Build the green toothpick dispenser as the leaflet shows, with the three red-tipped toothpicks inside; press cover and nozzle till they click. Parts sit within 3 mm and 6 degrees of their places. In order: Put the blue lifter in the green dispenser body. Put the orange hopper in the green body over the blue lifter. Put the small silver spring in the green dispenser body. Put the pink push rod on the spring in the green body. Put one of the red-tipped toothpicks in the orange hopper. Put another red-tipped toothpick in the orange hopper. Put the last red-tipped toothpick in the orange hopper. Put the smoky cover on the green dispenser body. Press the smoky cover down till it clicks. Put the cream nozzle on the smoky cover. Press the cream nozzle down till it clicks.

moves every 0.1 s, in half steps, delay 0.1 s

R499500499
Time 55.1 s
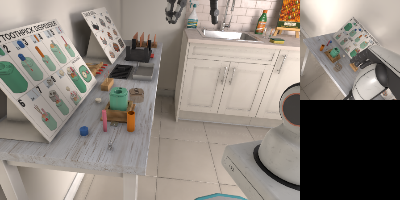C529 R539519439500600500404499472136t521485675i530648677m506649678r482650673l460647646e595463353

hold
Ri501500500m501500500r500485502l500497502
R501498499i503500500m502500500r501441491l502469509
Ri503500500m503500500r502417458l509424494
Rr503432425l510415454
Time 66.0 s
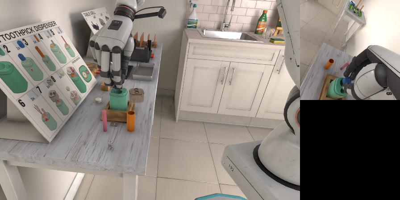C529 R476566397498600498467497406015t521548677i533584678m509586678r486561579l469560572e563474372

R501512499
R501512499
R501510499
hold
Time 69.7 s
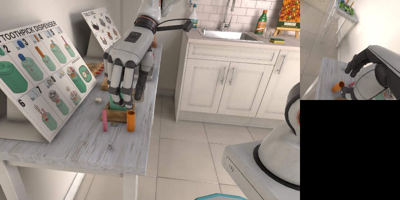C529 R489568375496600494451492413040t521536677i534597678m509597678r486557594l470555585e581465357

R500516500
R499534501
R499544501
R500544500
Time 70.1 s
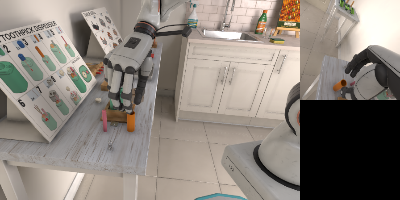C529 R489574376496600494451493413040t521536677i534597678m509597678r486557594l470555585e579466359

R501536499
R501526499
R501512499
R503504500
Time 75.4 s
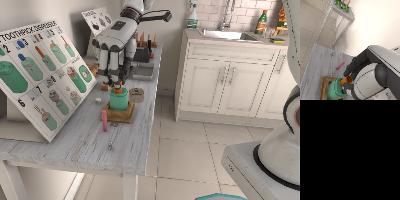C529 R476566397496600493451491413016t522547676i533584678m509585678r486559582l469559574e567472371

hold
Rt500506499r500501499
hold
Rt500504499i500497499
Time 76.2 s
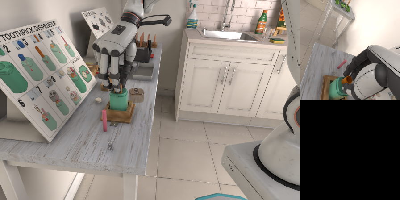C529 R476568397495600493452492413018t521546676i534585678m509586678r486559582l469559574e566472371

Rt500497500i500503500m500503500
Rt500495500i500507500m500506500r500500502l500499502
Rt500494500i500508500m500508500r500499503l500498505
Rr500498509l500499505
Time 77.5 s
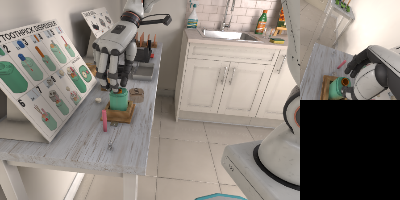C529 R476565397495600493451491413035t521538677i534595678m509595678r486557594l470556584e567472371

R502444487
R500450465500502500500
R501466442500504500500
R502488419501504499500
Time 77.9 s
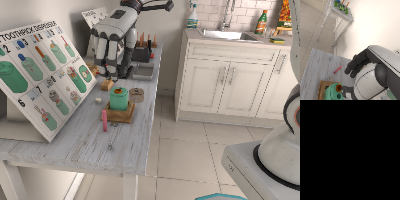C529 R476555392495600493451492413035t521538677i534595678m509595678r486557594l470556584e572469365

R503506405501506499500
R502518398500506500500
R503524402499506501500
R502534404499506501500
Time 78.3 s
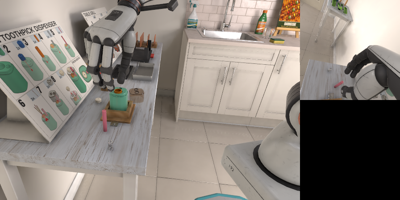C529 R477557372496600494447493416035t521538677i534595678m509595678r486557594l470556584e579465356

R503542411499504501500
R503556429499504501500
R502564455
R501562477
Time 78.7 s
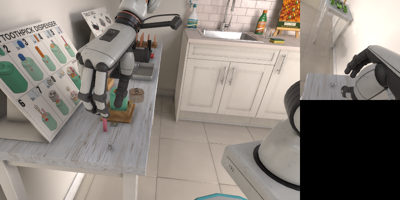C529 R477569354496600495444493418035t521538677i534595678m509595678r486557594l470556584e581465352

R502548493
R501526499
R501508501
hold
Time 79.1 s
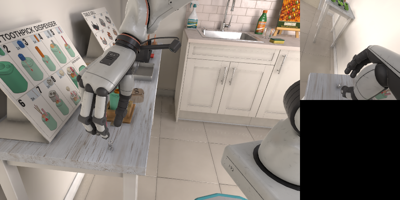C529 R477576353496600494444492418035t521538677i534595678m509595678r486557594l470556584e579465353

hold
R503516500t500503500i500496500m500497500
R503534500i500498499m500498499
R501544501t501510498i499494498m500495498r500500497l500500498
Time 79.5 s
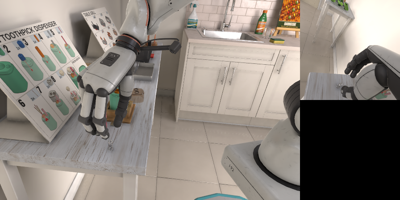C529 R477580353496600494444492418031t521540677i534592678m509593678r486557594l470556584e577466354

R500544500t501500500i500499500m500499500r499500500l501500500
R501536499t501507498i499496499m500496499r500500499l501500499
R501526499t500498501i500501501m500500501r500500502l500500501
R503514500t500502500i500499500m500499500r500500501
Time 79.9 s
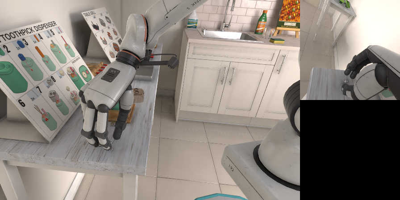C529 R477587353496600494444492418022t522546675i533589677m509590677r486557593l470556584e573467356

Rt500510497i500495499m500495498r500501497l500500498
Rt500501500i500499500m500499500r500501500l501500500
Rt500506498i500497499m500497499r500500498l501500498
Rt499494502i501501501m500501502r500499502l500500502
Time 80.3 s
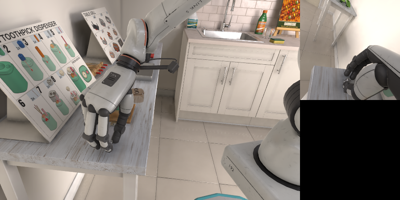C529 R477588353495600494444492418015t522551674i533587677m509587676r486557592l470556583e573467356

Rt499498502i500498501m500498501
Rt499498502m500497501r500500502
Rt500503501i500496500m500496500
Rt500505500i500495500m500495500l501500500
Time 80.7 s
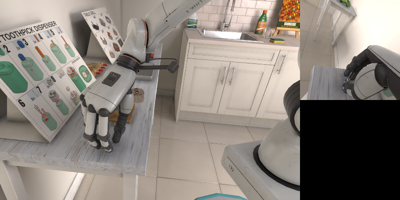C529 R477588353495600494444492418015t521548677i533585678m509585678r486557594l469556585e573467356

Rt500505500i500495500m500495500
Rt500505500i500495500m500495500
Rt500504500i500495500m500495500
Rt500505500i500495500m500495500
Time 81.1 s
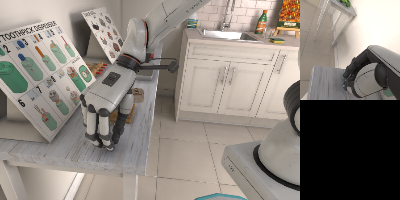C529 R477588353495600494444492418003t521554677i534578678m509578678r486557594l470556585e573467356

Rt500500499m500495500
Rt500503499i500498499m500499499r500500499
Rt500505498r500501496l500500497
Rt501507498i499499499m500500499r500500496l500500496
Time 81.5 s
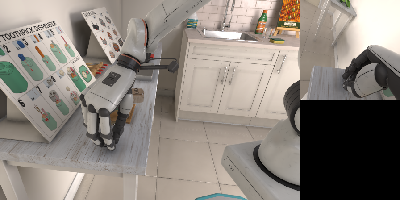C529 R477588353495600494444492418001t521554677i534577678m509577678r486557593l470556584e573467356

Rr500500496
Rt500504499i499497499m500498499r500501496l501501497
hold
hold
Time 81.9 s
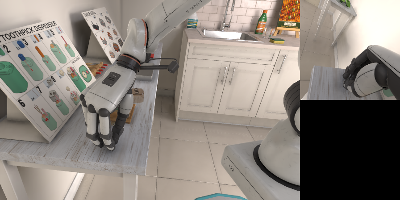C529 R477588353495600494444492418001t521555676i534577678m509577678r486558587l470557579e573467356

R500482500
R500462503500502500500
R501442513500508500500r499500499l500500499
R502432523500516500500
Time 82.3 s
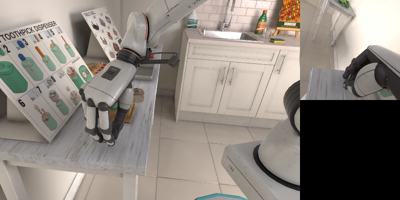C529 R477581354495600494442492419001t521555676i534577678m509577678r486558587l470557579e577466354

R503434536500526500500
R502442544499532499500
R502454547499534499500
R502462550501534499500
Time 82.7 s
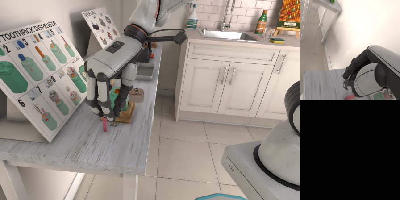C529 R477568364494600494423492437001t521555676i534577678m509577678r486558586l469557578e587464351

R503464548503534500500
R501464548501536501500
R501466548500536500500
R502466550501534499500
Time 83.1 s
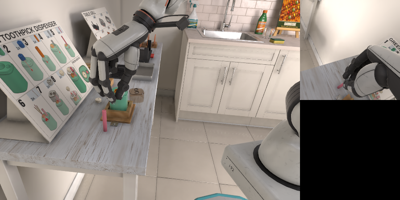C529 R477561374493600495410492457001t521555676i534577678m509577678r486558586l469557578e594463348

R501466548503534500500
R501466548503536500500
R501468548503534500500
R501468548503534500500
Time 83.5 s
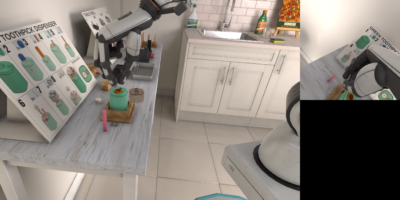C529 R477553386493600498401492485001t521555676i534577678m509577678r486558586l469557578e598463345

R502468550503536500500
R501472548503534500500
R501478548501534501500
R501486548501534501500
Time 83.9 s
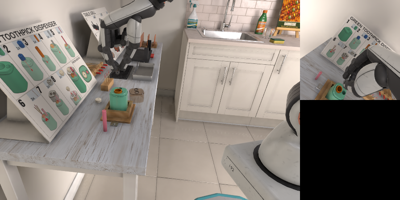C529 R477548396492600499401492508001t521555676i534577678m509577678r486558586l469557578e601463344

R501504540503528500500
R500522530501520499500
R501536516501512499500
R501538504
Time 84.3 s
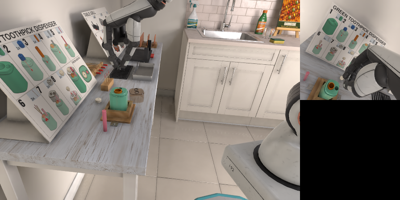C529 R477553403492600501403492525001t521555676i534577678m509577678r486558586l469557578e599463345

R501526499
hold
hold
hold
R503512503491500502500
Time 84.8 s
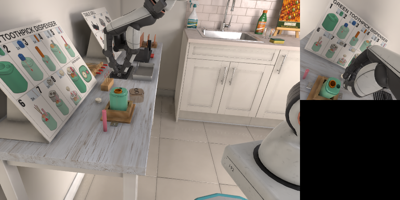C529 R477555403492600501403492524001t521555676i534577678m509577678r486558586l469557578e599463345

R503526506481500503500
R502534509477500505500
R502532509477500505500
R504528507479500503500
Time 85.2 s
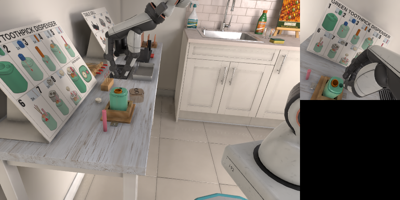C529 R477560403490599488403493525001t521555676i534577678m509577678r486558586l469557578e593463349

R501524507481500503500
R501520504489500502500
R501514501
R501508501
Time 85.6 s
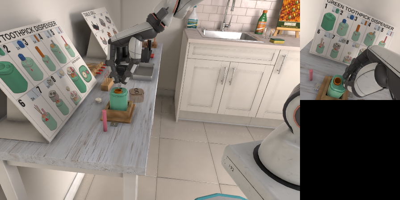C529 R478566404488597477403494526001t521555676i534577678m509577678r486558586l469557578e589464353

R501506501503502500500
R502506496513502496500
R501506489524500494500
R498506483531500493500
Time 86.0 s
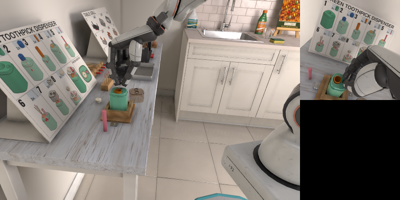C529 R478568404490599486404494526001t521555676i534577678m509577678r486558586l469557578e591464351

R496504484533500492500
R498500489522500494500
R499498496
hold
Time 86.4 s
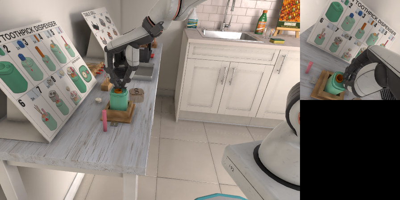C529 R477568403494600502403494525001t521555676i534577678m509577678r486558586l469557578e594463348

hold
hold
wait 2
R499500499
hold
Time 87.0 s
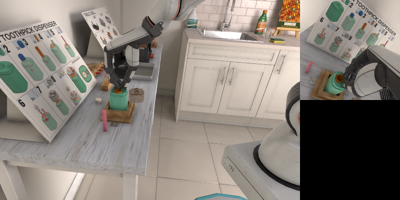C529 R477568403494600501403494525001t521555676i534577678m509577678r486558586l469557578e594463348

hold
R501500499
hold
Rt501502500i500499500m500499500
Rt500499500i500499500m500499500
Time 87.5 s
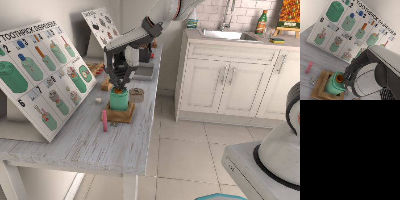C529 R477568403494600501403494525001t521555677i534577678m509577678r486558586l469557578e594463348

Ri500501500m500501500
Rt500498500i500502500m500502500
Rt500498500i500503500m500503500
Rt500497500i500503500m500503500
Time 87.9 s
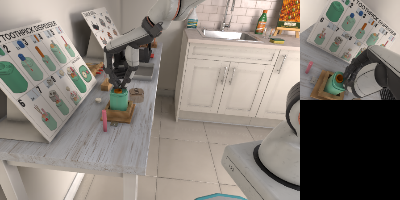C529 R477568403494600501403494525004t521554676i534579678m509579678r486558586l469557578e594463348

Rt500490500i500509500m500509500r500500503l500499502
Rt500486500i500510500m500510500
Rt500486500i500507500m500507500r500500503l500500502
Rt501491500r500500503l501500502
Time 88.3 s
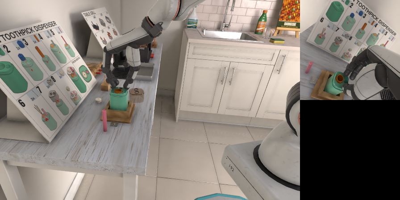C529 R477569403494600501403494525029t521539676i534589678m509590678r486558589l469556581e594463348

Rt500501500r500500503l501500502
Rt500505500r500500503l501500502
Rr500500502l500500502
Rr500499502
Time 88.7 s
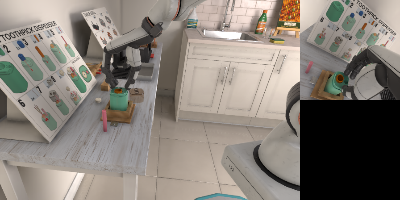C529 R477569403494600501403494525026t521542676i534589678m509590678r486558593l469556583e594463348

R500490500l501499501
R500474500l501499501
R500456497500498500500
R500446494
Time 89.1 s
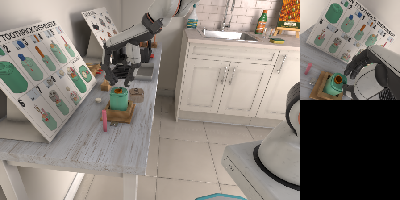C529 R477563402494600501403494524025t521543676i534589678m509590678r486557594l470555585e596463347

R495442480500494500500
R490448460500486500500
R484462438500478500500
R480480418499472501500
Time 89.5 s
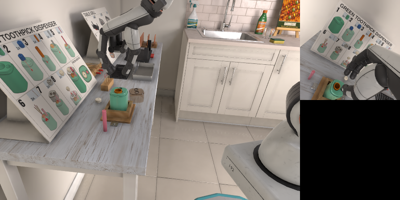C529 R475553394494600502401494515025t521543676i534589678m509590678r486557594l470555585e600463345

R477496410499470501500
R478508414499472501500
R481526428499476501500
R487548450497482503500
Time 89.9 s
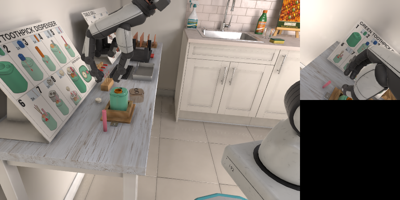C529 R471554376493600501400493495025t521543676i534589678m509590678r486557594l470555585e600463345

R493558469496490501500
R499552487
R500536497
hold
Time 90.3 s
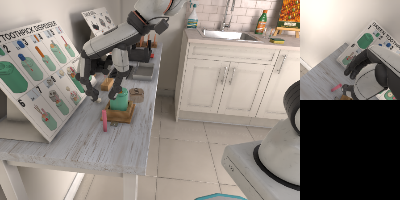C529 R470565372493600499401493490025t521543676i534589678m509590678r486557594l470555585e596463347

hold
R503498500
hold
hold
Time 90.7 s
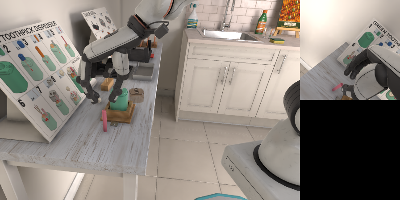C529 R470565372493600499401493490025t521543676i534589678m509590678r486557594l470555585e596463347

R500518500
R500536500
R501546501
R501542501
